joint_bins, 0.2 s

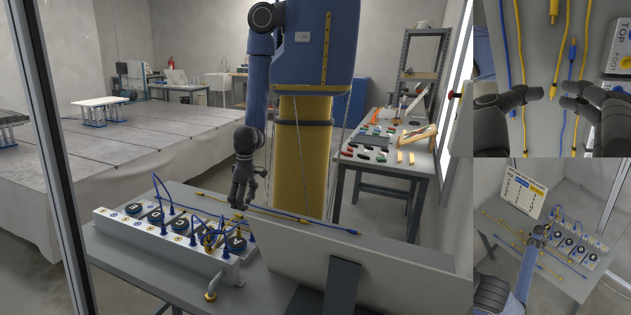R joints 4 3 -3 107 9 -111 16, 648 -237 58, -1 1 -100, 93 -36 -1, 24, tips 0 -24 158, 15 23 160, -15 22 160. Torso joints 925. Base. Camera 1641 -108 605, -93 -15 -34, -16 99 0

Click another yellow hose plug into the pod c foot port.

127 128 128 126 128 130 128 41 128 128 128 128 128 128 128 128 128 128 128 128 128
